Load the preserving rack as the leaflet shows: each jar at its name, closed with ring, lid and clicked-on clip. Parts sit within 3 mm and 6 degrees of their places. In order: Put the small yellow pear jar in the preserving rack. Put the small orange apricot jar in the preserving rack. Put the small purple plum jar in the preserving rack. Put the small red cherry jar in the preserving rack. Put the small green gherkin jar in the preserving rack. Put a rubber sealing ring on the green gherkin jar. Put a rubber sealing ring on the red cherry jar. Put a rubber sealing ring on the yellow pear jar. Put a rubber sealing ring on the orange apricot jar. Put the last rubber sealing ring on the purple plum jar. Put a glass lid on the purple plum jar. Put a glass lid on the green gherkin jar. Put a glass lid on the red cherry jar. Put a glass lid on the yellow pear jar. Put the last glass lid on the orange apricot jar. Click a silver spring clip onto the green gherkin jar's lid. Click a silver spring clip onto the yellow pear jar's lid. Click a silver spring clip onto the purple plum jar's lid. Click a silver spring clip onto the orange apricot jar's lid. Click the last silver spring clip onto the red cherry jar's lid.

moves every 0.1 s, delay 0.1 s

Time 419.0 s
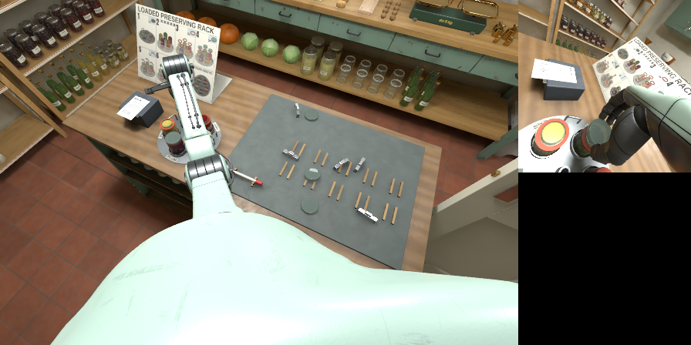C560 R426668427499600499464501593051t519517649i531587650m508587650r487551568e470626322 E483560

R500512500500500499500
R500513500
R500509500
R501508500
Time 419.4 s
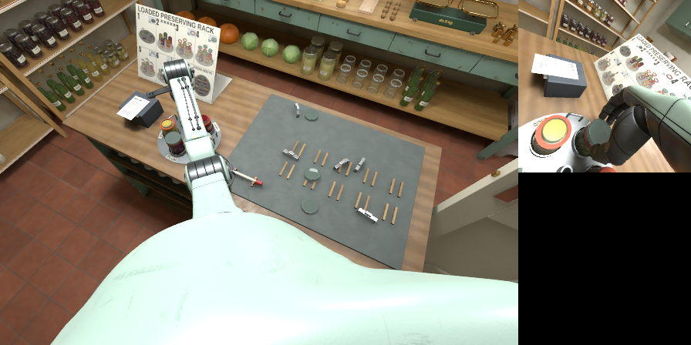C560 R426673427500600499464501593051t519517649i531587650m508587650r487551568e470627322 E483560

R501507500t501510499i500494499m500496499r500501500
R500504500t500503500i500498500m500498500
Rt500499500i500501500m500501500r500499500
Rr500499500
R500501500i500501500m500501500
